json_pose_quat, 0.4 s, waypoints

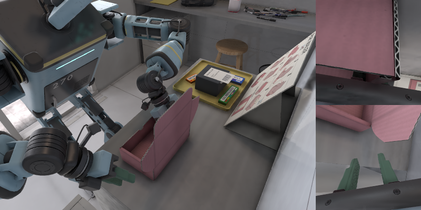R 606 -213 878, 39 46 -80, 74 36 57, 36. L 586 86 781, 61 1 -79, 1 100 2, 9. Base. Camera 851 -364 1372, -47 58 -67, 80 60 -4
{"right": {"position": [0.606, -0.213, 0.878], "rotation": [0.061, 0.471, 0.823, 0.313], "gripper": 0.036}, "left": {"position": [0.586, 0.086, 0.781], "rotation": [0.322, 0.006, 0.947, 0.009], "gripper": 0.009}, "base": [0.000, 0.000, 0.000]}

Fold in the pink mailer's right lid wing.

{"right": {"position": [0.633, -0.224, 0.878], "rotation": [-0.084, 0.594, 0.717, 0.354]}, "left": {"position": [0.588, 0.088, 0.773], "rotation": [0.336, 0.008, 0.942, 0.013], "gripper": 0.000}}
